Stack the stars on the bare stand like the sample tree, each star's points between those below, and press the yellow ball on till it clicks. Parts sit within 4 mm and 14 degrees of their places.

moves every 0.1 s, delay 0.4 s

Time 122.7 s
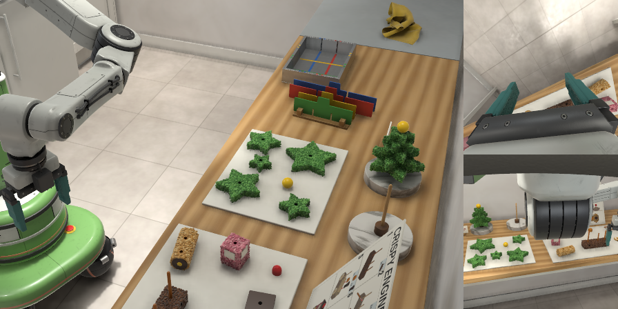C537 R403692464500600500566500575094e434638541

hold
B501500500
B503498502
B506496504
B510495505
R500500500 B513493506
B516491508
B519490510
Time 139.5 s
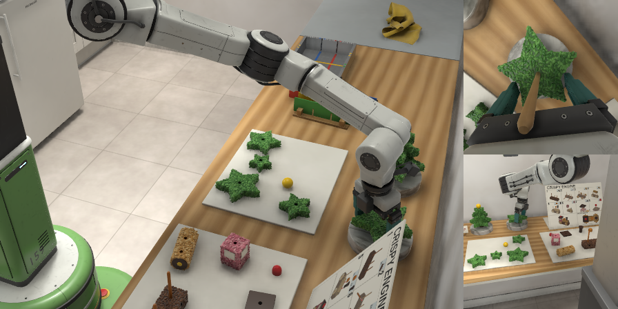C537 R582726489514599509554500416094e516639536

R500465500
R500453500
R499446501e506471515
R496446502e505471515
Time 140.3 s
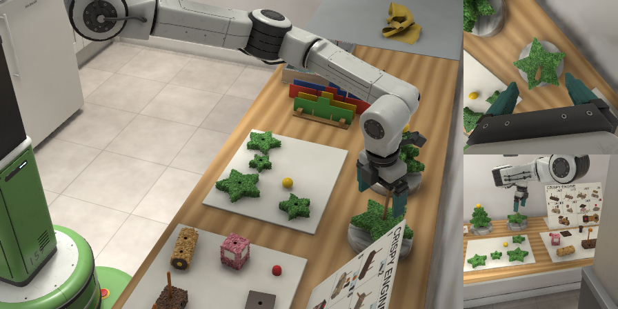C537 R582703489515598509554500416094e518630542

R450497526e478501544
R449499526500499500500e476501541
R449501526e474502539
R449501526500499501500e473502536
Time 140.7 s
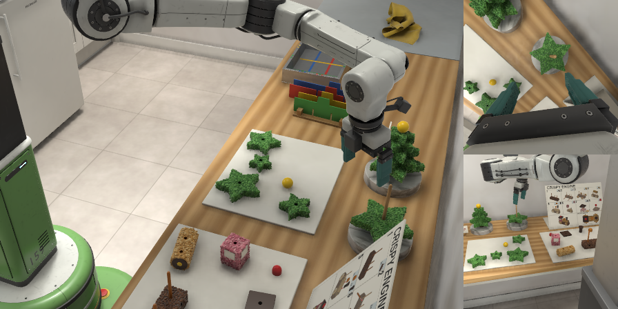C537 R570688495515599509554500416094e516621556

R449501526e471502535
R449501526e469501534
R449501526500499501500e467501533
R450502526e465501531
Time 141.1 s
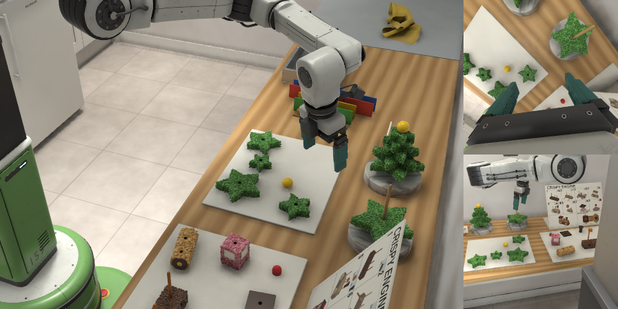C537 R548688507515598509555499417094e506621574

R450507526e462502530
R451513525500499501500
R455522523
R460530520
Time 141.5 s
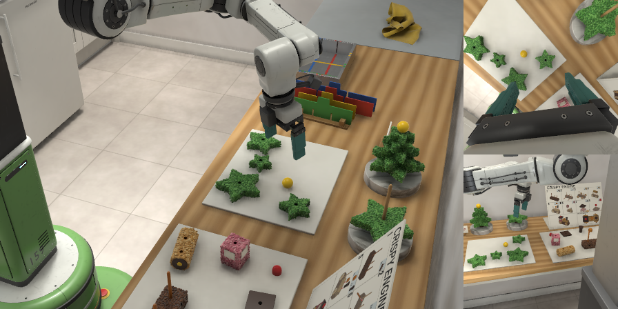C537 R527688518515598509556499417094e493622589

R468540516500499500500
R476547512
R485549508
R492547504
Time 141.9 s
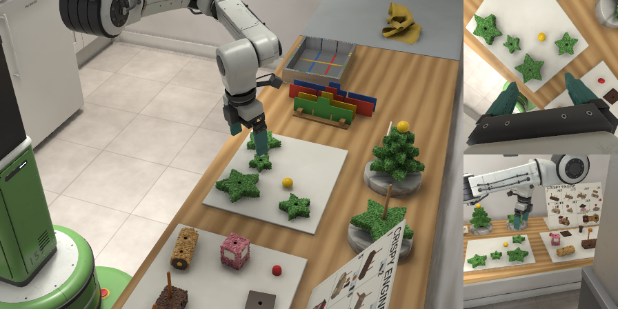C537 R507695529514599509557500418094e476624600

R496537501
R498524501
R500512500
hold
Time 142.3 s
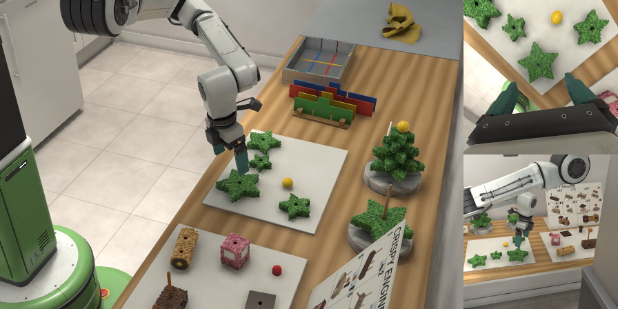C537 R498715534514599509557499418094e465632604

hold
hold
hold
R502509502500499500496e497507498
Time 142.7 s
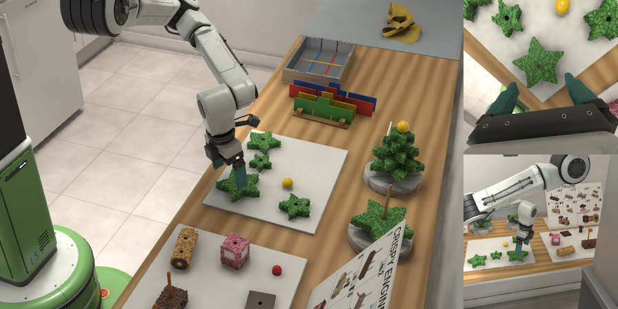C537 R498724534514599509557500418094e463638602

R504519504e496511496
R504522504
R503519503
R502517502
R502514502501500500496
R502508501
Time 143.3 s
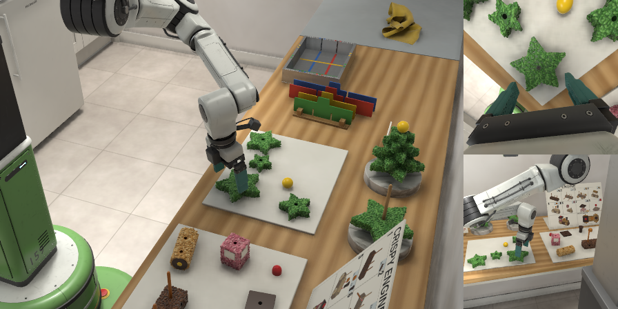C537 R499728534514599510558500419094e463640601

hold
hold
hold
hold
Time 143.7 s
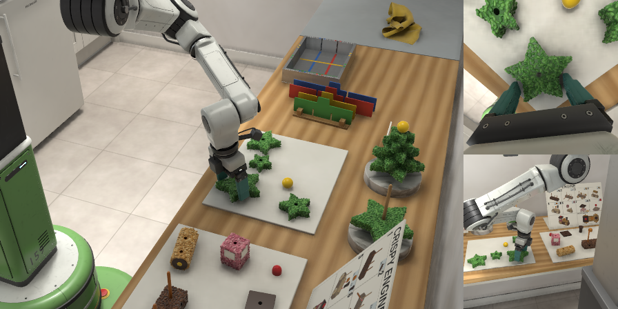C537 R500736536514599510558500419085e463643600

R499499500500500500496
hold
R500500500
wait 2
R500500500500500500496
hold
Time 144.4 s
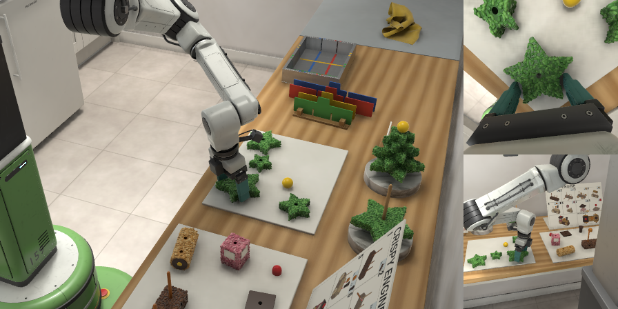C537 R500736536514598510558500419085e463644599

R500500500500500500496
hold
R500499500500500500496
R500498500
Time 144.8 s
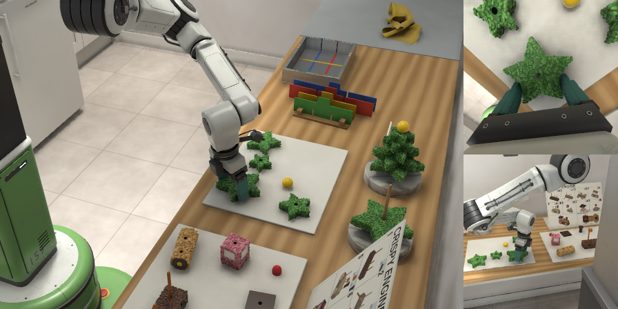C537 R500736536514598510558500419078e463644599

R500492500500500500496
R500483500500501500500
R500469500500503500496e500483508
R500457499499505500500
R501450499499507500506
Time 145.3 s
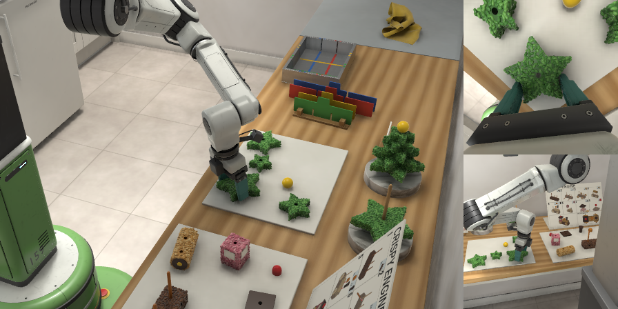C537 R500736536514599510558500419075e463644599

R504448498500509500500
R510448495500509500500
R516449491500509500500e518469499
R525455487500510500506
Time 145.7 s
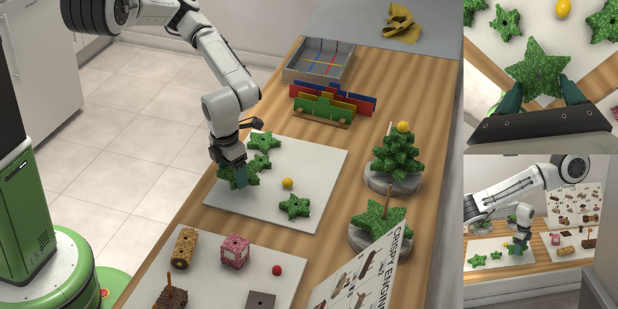C537 R500724535514599509555500416073e464636602

R533462483500510500500e525488490
R540472479500509500500e528502485
R544481477500509500500e533503480
R547489476500509499500
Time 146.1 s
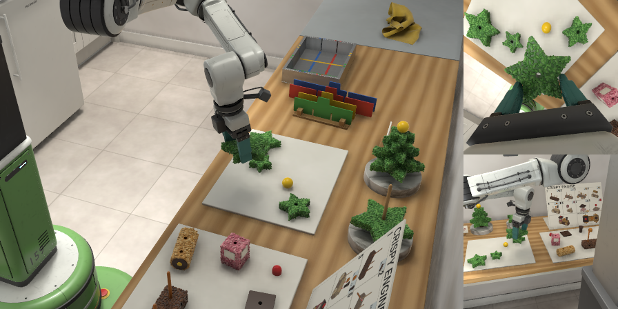C537 R504702533515599507543500410072e469621605

R548494475500509499500
R549498475500509499500
R549500474500509500500
R548500475500509500500
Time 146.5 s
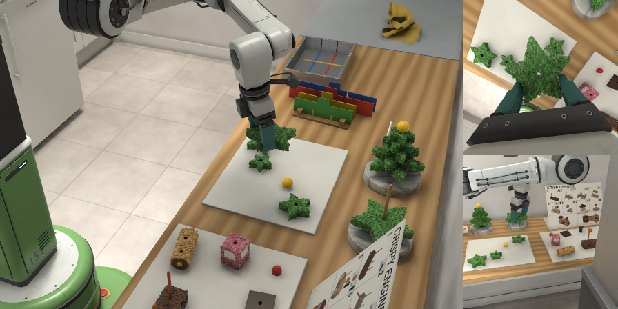C537 R520689525516599505530500405072e482619598

R548500475499509499500
R549500475499509499500e526500468
R549500475500510499500e526498465
R549500476500510499500e524499464
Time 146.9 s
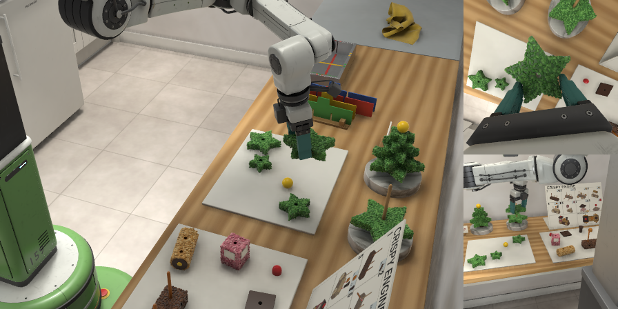C537 R541688514516599503517500401072e497618586

R548501477500509499500e523501461
R542504479500506499500
R535509482
R522512490
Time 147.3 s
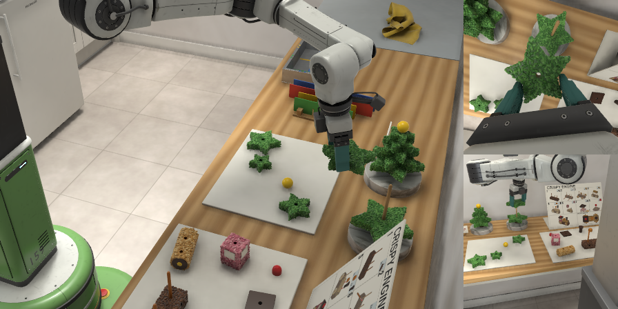C537 R561688502516599500503500400072e508618572

R510513496
R503508501500500499500
R500503501
hold
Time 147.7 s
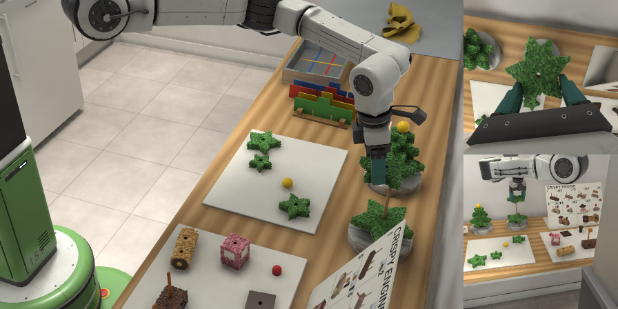C537 R579690493516599498494499400072e516620556

hold
R499500500
R499502500
R499504500
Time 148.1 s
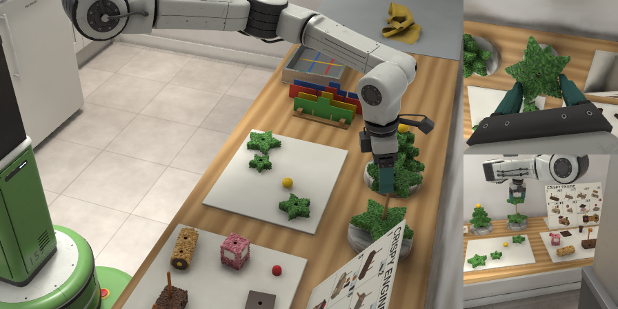C537 R582693492517599498494499400072e517622553

R499506500
R499507500
R500507500
hold
hold
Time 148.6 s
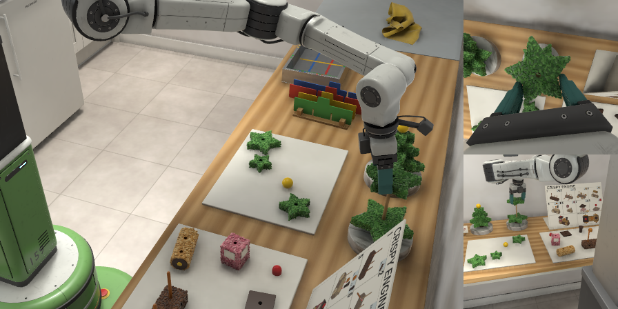C537 R582694492517599498494499400072e517623553

hold
hold
R499505500
R499511500
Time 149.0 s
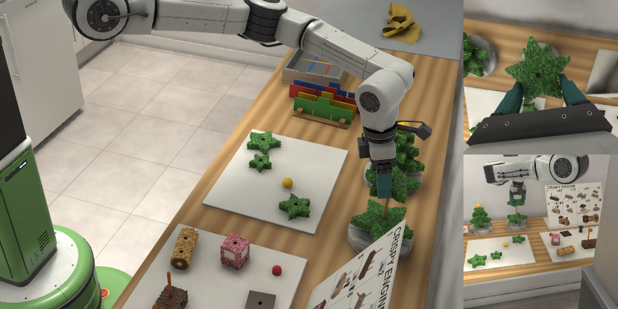C537 R582697492517599498494499400072e517624553

R500519500
R500523500e499510495
R499528500e499512494
R500530500e498514493
R500530500
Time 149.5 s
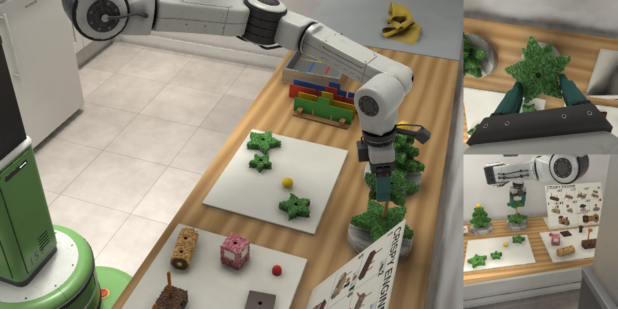C537 R582700492517599498494499400072e516626552

R500526500
R499520500
R499512500
R500505500
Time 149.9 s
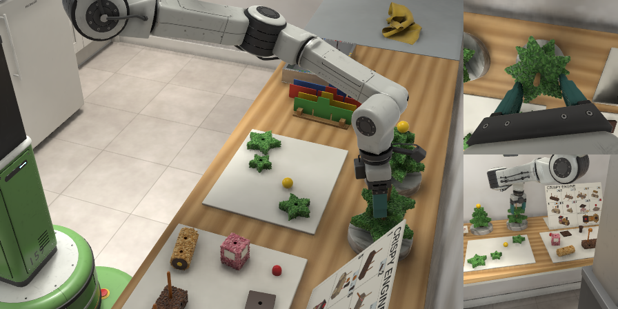C537 R582713492517599498494500400072e516631550

hold
hold
R500499500500500500513
hold
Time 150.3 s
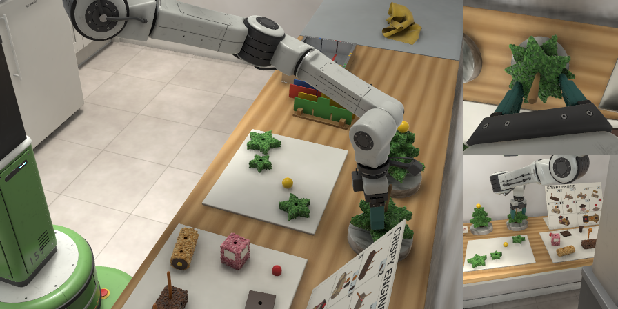C537 R582720492517599498494499400072e515636547

hold
hold
hold
hold
R500498500
